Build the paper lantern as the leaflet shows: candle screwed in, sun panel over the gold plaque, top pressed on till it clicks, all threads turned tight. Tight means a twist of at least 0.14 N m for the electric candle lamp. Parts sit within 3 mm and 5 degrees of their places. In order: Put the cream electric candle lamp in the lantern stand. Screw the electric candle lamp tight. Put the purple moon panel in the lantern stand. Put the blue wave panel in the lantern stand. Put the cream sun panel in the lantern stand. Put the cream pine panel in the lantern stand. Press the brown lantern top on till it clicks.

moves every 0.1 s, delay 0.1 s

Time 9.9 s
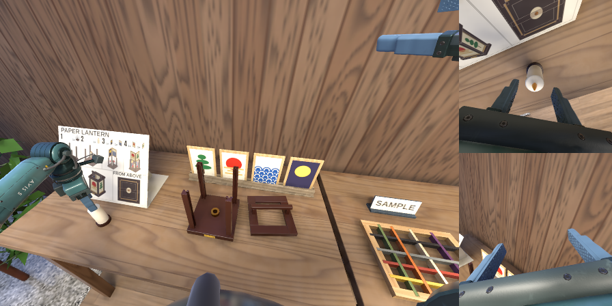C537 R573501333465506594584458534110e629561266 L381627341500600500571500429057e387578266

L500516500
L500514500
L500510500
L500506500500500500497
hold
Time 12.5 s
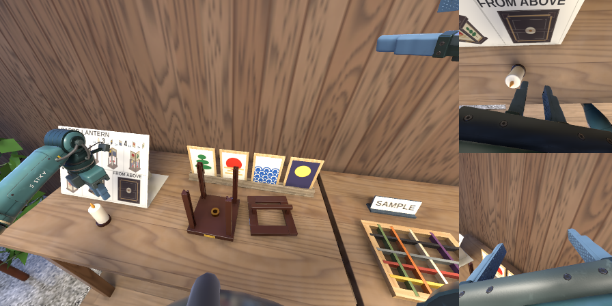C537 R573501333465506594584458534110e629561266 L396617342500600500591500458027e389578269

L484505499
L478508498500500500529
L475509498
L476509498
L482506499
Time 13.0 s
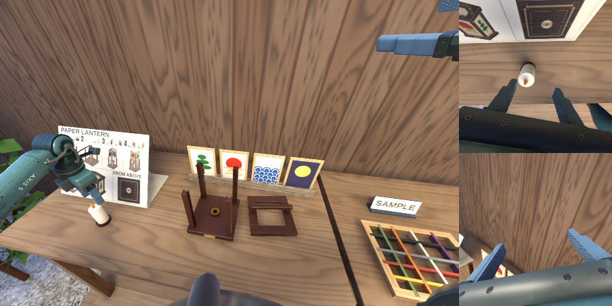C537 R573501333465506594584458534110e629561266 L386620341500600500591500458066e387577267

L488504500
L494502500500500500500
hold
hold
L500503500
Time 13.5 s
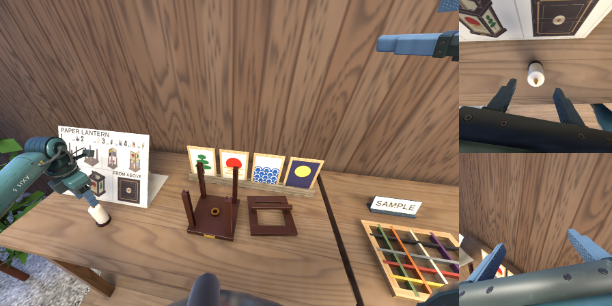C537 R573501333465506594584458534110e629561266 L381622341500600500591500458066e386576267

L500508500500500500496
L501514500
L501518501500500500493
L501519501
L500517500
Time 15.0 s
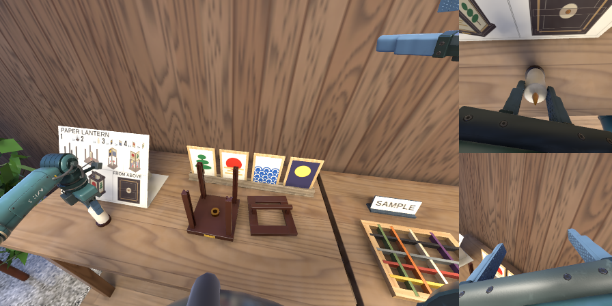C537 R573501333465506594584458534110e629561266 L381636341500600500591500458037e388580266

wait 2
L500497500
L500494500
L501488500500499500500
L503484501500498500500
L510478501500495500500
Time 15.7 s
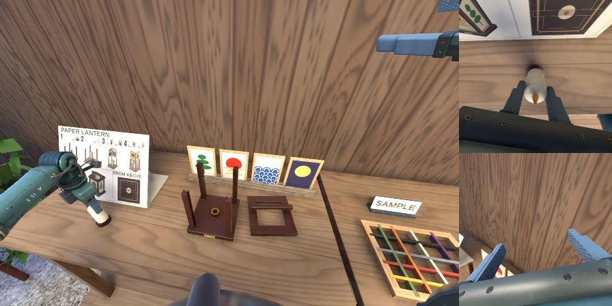C537 R573501333465506594584458534110e629561266 L382633341500600500591500458036e388580266

L517474501500490500500e501499503
L526471502500484500500e505502505
L534470502500480500500e506501508
L542470503500476501500e504494511
L547470503499473500500e503487513
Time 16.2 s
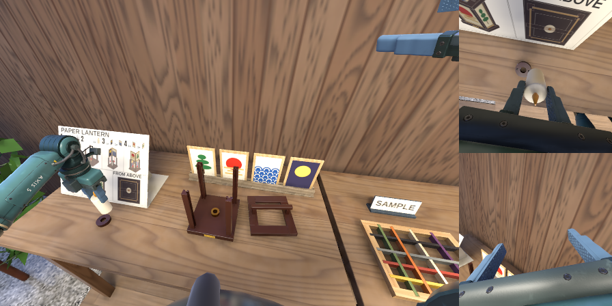C537 R573501333465506594584458534110e629561266 L393619342500600500598500480036e389579268

L548470503500472500500e503483516
L548471503500471500500e504481517
L548471502500471500500e506478520
L549470503500471500500e509476521
L548470503500471500500e511474522
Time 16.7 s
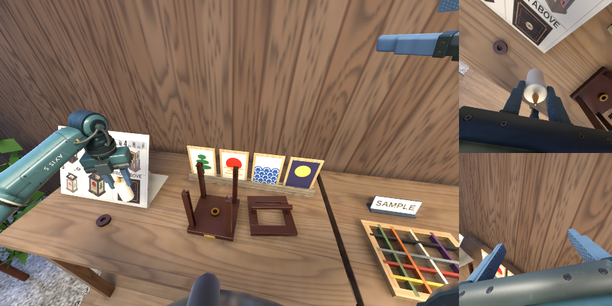C537 R573501333465506594584458534110e629561266 L418603343499600500595501530036e391570277

L549470503500472499500e514473523
L548470503500472499500e516469523
L548470503500471500500e519468522
L548472503500470500500e522467521
L549475503501471500500e525465520
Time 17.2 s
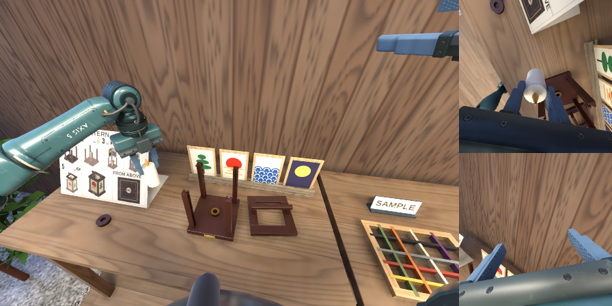C537 R573501333465506594584458534110e629561266 L444587345500600499567501574036e399555289

Re499501502 L548482503501472500500e526465517
L546492503500472500500e527470514
L541507502500474500500e526485512
L537519502501477500500
L532534501501481500500
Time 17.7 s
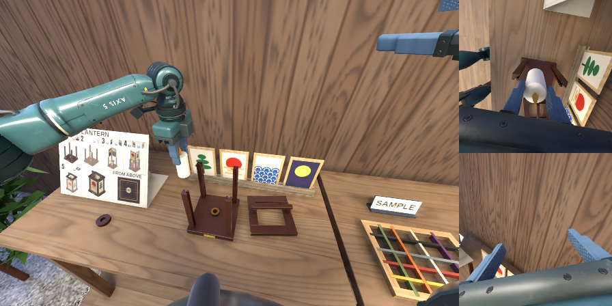C537 R573501333465506594584458534110e629561266 L469581346499600499522501598036e413539298

L528543501500484500500
L524548501500486499500
L521547501500488499500
L517541501501490500500
L514532500501491500500e513522501
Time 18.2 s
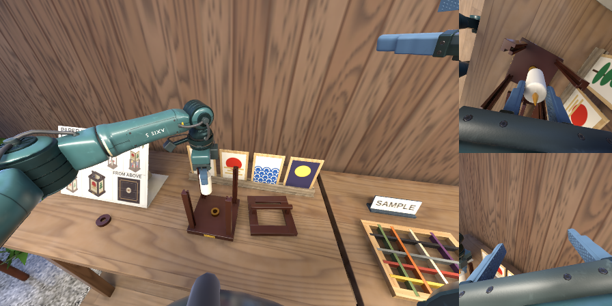C537 R573501333465506594584458534110e629561266 L484603347500600499492501600036e424550302

L510522500500494500500
L507514500500497500500
L503506500
hold
hold
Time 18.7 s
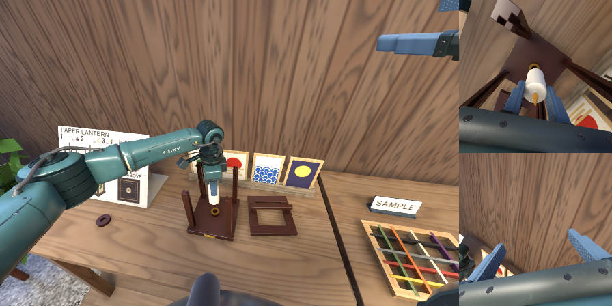C537 R573501333465506594584458534110e629561266 L489614347500600500482500598036e429557302

L500503500
L500507500500499500500
L500514499
L501518498500500500500
L501519498
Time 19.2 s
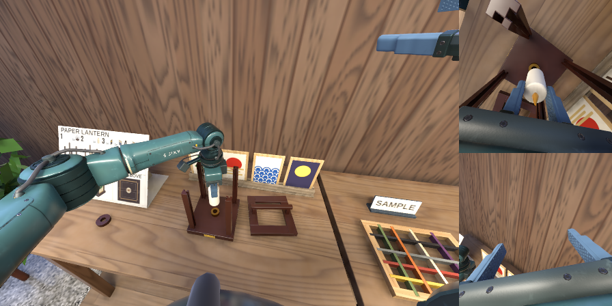C537 R573501333465506594584458534110e629561266 L489617347500600500481500598036e429558302

L500517499
L500515499
L500512499
L500508499
L500505500
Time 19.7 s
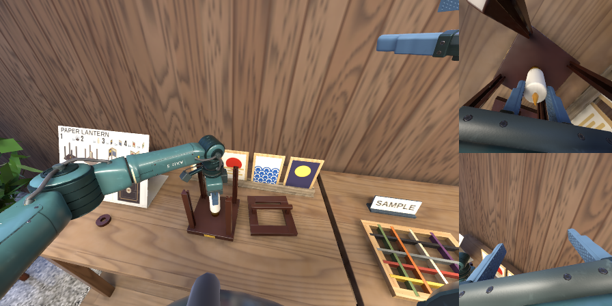C537 R573501333465506594584458534110e629561266 L489626346500600500482500598036e430563301

L500503500
L500501500
hold
hold
hold
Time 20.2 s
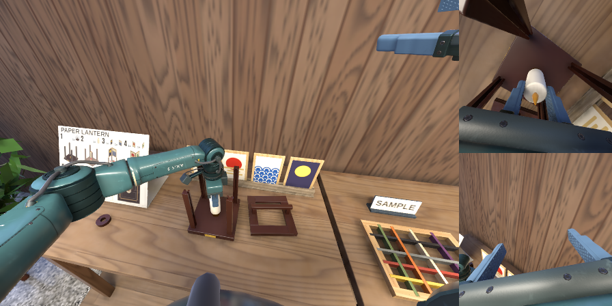C537 R573501333465506594584458534110e629561266 L489628346500600500482500598036e430563301

L500500501
L500501500500502500500
L500502500500511500500
L500502500499522500500
L500502500499534500500
L500502500499543500500
L500502500499547500500
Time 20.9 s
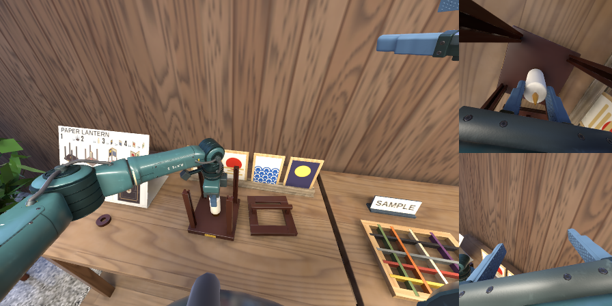C537 R573501333465506594584458534110e629561266 L489628346500600500504500600036e430563301

L500502500499548500500
L500501500499548500500
L499501500499548500500
L499502499499548500500
L499502499499548500500
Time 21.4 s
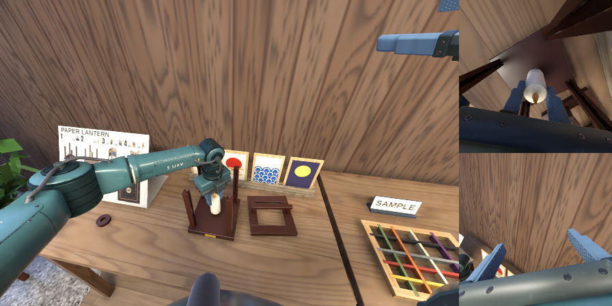C537 R573501333465506594584458534110e629561266 L489628346500600501584499555036e430561301

L499502499499548501500
L499502499499548501500
L499502499498548501500
L499502499498548501500
L499502499499548501500
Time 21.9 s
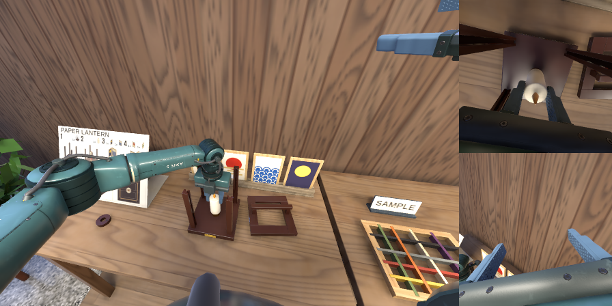C537 R573501333465506594584458534110e629561266 L489628346501600500595500469036e430560302

L499502500499548500500
L499502500499548500500
L499502500499547500500
L499502500499547501500
L499501500499548501500
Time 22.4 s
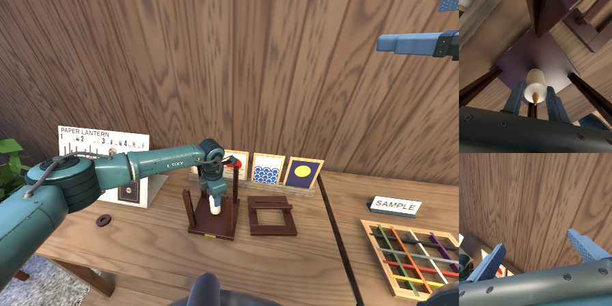C537 R573501333465506594584458534110e629561266 L489628346500600500537500407036e430559302

L499501500499548500500
L499501500499548500500
L499501500499548500500
L499501500499548500500
L499501500499548501500
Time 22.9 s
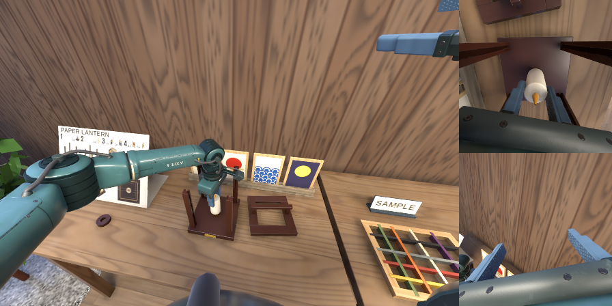C537 R573501333465506594584458534110e629561266 L489628346500600501451501413036e430558302

L499501500499548501500
L499500500499548501500
L499500500499548501500
L499500500499547501500
L499501500499547501500
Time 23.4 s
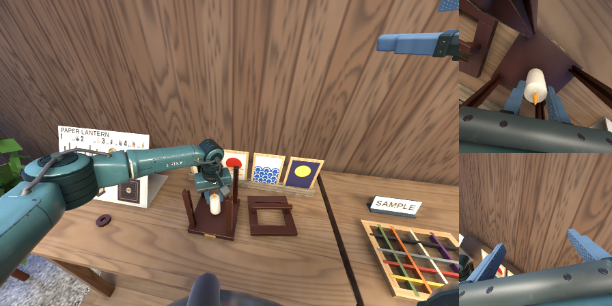C537 R573501333465506594584458534110e629561266 L489629346501600501401501483036e430557302

L499500500499547501500
L499500500499545501500
L500501500499538501500
L500501500499528501500
L500501500500515501500
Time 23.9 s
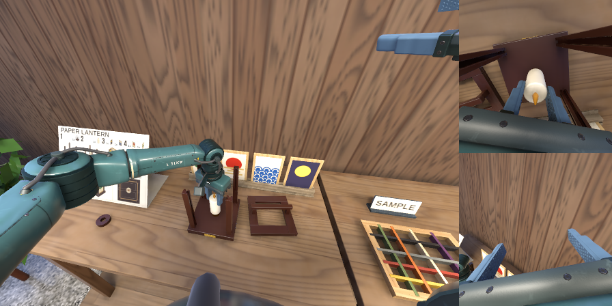C537 R573501333465506594584458534110e629561266 L489629346501600500420501560036e430556302

L500501500500505501500
hold
hold
L500501500500500501512
hold
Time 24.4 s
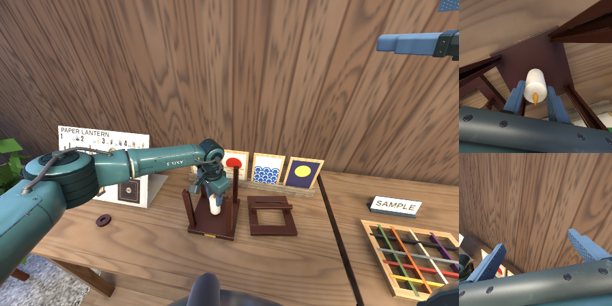C537 R573501333465506594584458534110e629561266 L489629346500600500429500570036e430556302

hold
L500500500500500500500
L500500500500498500500
L500499500500489500500
L500499500500477500500
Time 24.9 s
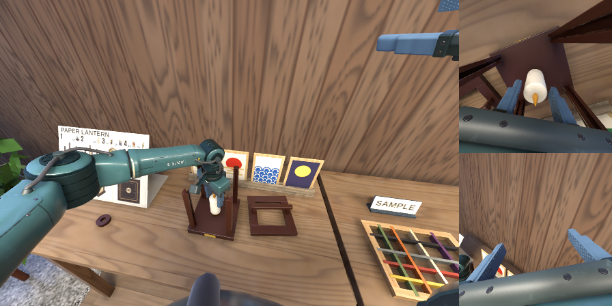C537 R573501333465506594584458534110e629561266 L489629346500600500427500568048e431556302

L500499500500464500500
L500499500500454500500
L500499500501449501500
L500499500501448501500
L500499500500448500500
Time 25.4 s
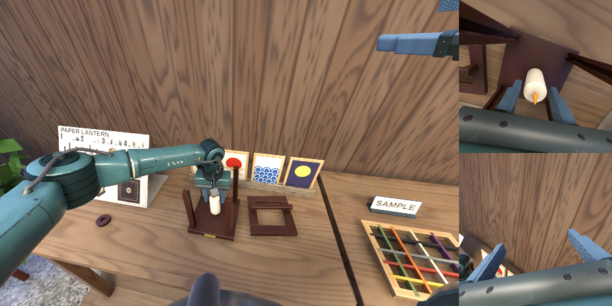C537 R573501333465506594584458534110e629561266 L489628346499600500400499499048e431557302

L500500500500448500500
L500500500501448500500
L500500500501448500500
L500500500501448500500
L500500500500447500500
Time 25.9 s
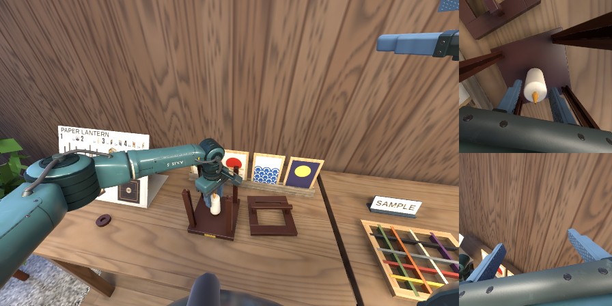C537 R573501333465506594584458534110e629561266 L489628346500600500436500423048e430557302

L500500500500447500500
L500500500500448501500
L500500500501448501500
L500500500501448500500
L500500500501448500500
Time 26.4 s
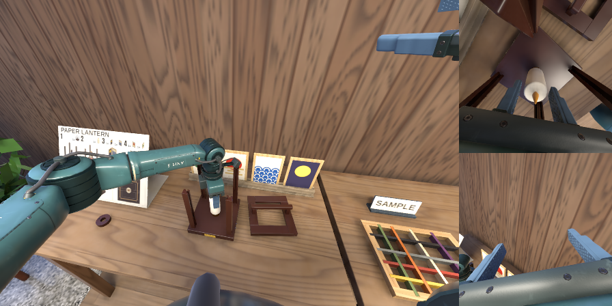C537 R573501333465506594584458534110e629561266 L489628346500600500537500407048e430559302

L500500500500448500500
L500500500500448500500
L500500500500448501500
L500500500501448501500
L500500500501448500500
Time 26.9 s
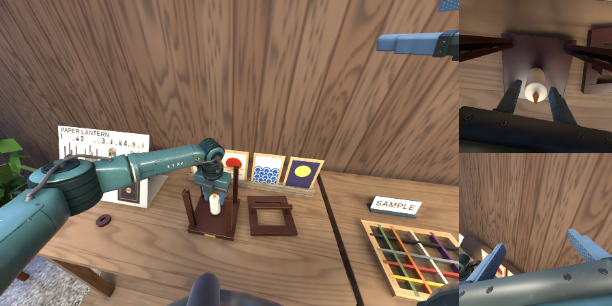C537 R573501333465506594584458534110e629561266 L489628346500600499595500468048e430560301

L500500500500448500500
L500500500500448501500
L500500500501448501500
L500500500501447500500
L500500500500447500500e500500500
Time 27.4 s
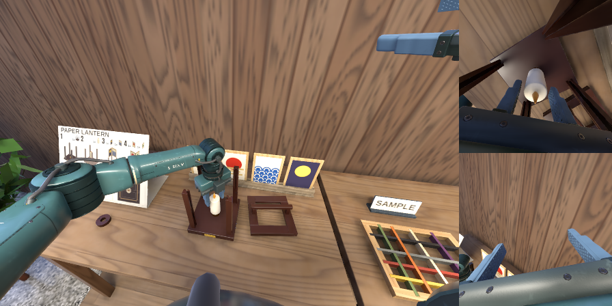C537 R573501333465506594584458534110e629561266 L489628346500600500580500560048e430562301

L500500500500448500500
L500500500501449501500
L500501499500451501500
L500500500500460500500
L500500500500472500500
